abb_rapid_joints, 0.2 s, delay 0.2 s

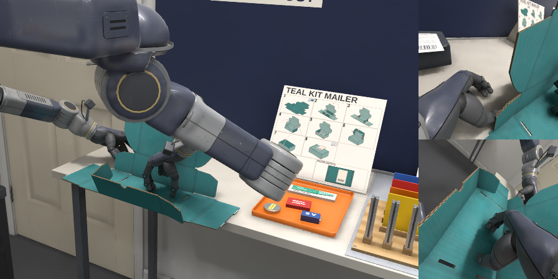R joints 42 56 -93 90 80 -57 -44, 439 -41 817, 3 0 -100, 8 100 0, 56, tips 15 13 124, 23 85 125, 7 83 125, -10 41 65, -21 40 58. L joints 54 63 -104 65 136 -39 -25, 545 147 823, -21 -71 -67, -96 28 0, 36, tips 15 -22 124, 23 -72 126, 6 -73 125, -10 -40 66, -21 -39 60. Torso joints 571. Base. Camera -469 -616 1344, 85 41 -33, 45 -89 5
T_ROB_R: MoveAbsJ [42.3,56.4,-92.9,89.7,79.8,-57.3,-44.2], vmax, fine, tool0;
T_ROB_R: g_MoveTo 55.6;
T_ROB_R: Set_thumb [15.3,13.5,123.8];
T_ROB_R: Set_index [23.0,84.8,125.1];
T_ROB_R: Set_middle [6.5,83.5,125.0];
T_ROB_R: Set_ring [-9.8,40.6,64.9];
T_ROB_R: Set_little [-21.0,39.6,58.1];
T_ROB_L: MoveAbsJ [54.4,63.2,-104.0,65.1,135.9,-38.9,-25.1], vmax, fine, tool0;
T_ROB_L: g_MoveTo 35.6;
T_ROB_L: Set_thumb [15.2,-21.7,124.4];
T_ROB_L: Set_index [23.5,-72.1,125.7];
T_ROB_L: Set_middle [6.1,-72.6,125.1];
T_ROB_L: Set_ring [-9.8,-40.4,66.1];
T_ROB_L: Set_little [-21.5,-39.0,59.8];
Set_torso [571.5];
Set_base [0.0,0.0,0.0];

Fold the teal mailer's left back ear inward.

T_ROB_R: MoveAbsJ [42.1,55.7,-94.1,88.4,78.6,-57.0,-44.9], vmax, fine, tool0;
T_ROB_R: g_MoveTo 58.1;
T_ROB_R: Set_thumb [15.1,10.7,124.4];
T_ROB_R: Set_index [23.3,82.8,125.2];
T_ROB_R: Set_middle [6.5,82.9,125.3];
T_ROB_R: Set_ring [-9.8,40.7,65.1];
T_ROB_R: Set_little [-21.1,39.6,57.8];
T_ROB_L: MoveAbsJ [65.8,61.6,-113.3,83.6,134.4,-21.6,-16.8], vmax, fine, tool0;
T_ROB_L: g_MoveTo 35.9;
T_ROB_L: Set_thumb [15.2,-21.2,124.4];
T_ROB_L: Set_index [23.5,-72.2,125.7];
T_ROB_L: Set_middle [6.2,-72.6,125.8];
T_ROB_L: Set_ring [-9.9,-40.5,66.4];
T_ROB_L: Set_little [-21.5,-39.0,60.2];
Set_base [0.0,0.1,0.0];
